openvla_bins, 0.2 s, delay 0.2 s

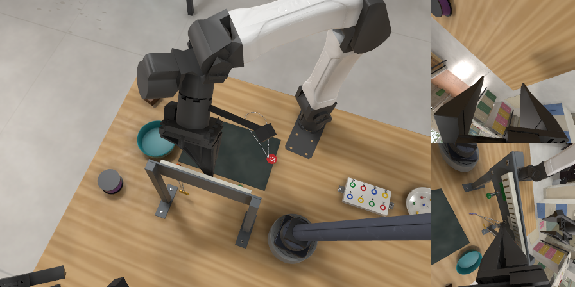R -10 51 676, -13 86 49, -31 43 -85, 0. L -272 276 666, -35 16 92, 16 98 -11, 75. Camera 842, -1 -40 -92

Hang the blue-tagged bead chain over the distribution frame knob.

128 128 128 128 128 128 0 128 128 128 128 128 128 255
